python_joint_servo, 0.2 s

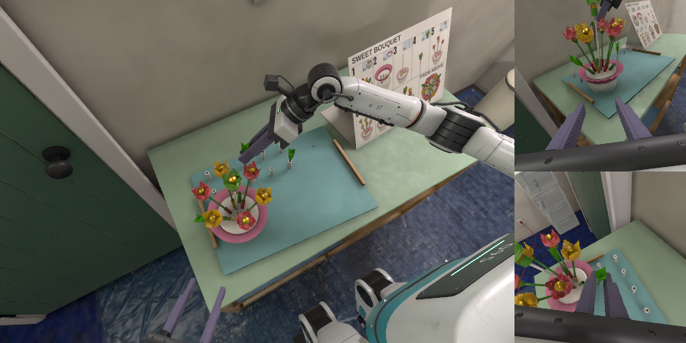R joints 69 1 -58 67 -106 69 4, 560 168 188, 14 65 -74, 80 -52 -31, 14. L joints 108 129 -131 115 -40 45 -92, 327 386 109, 67 -60 -44, -67 -74 0, 60. Torso joints 353. Camera 224 293 765, 43 -20 -88, -46 -89 -2
right.servo_j([1.212, 0.011, -1.019, 1.165, -1.858, 1.207, 0.070])
right.gripper.move(0.014)
left.servo_j([1.878, 2.255, -2.290, 2.002, -0.704, 0.790, -1.608])
left.gripper.move(0.060)
torso.move(0.353)

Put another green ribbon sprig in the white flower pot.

right.servo_j([1.198, -0.024, -0.949, 1.034, -1.723, 1.222, -0.081])
right.gripper.move(0.012)
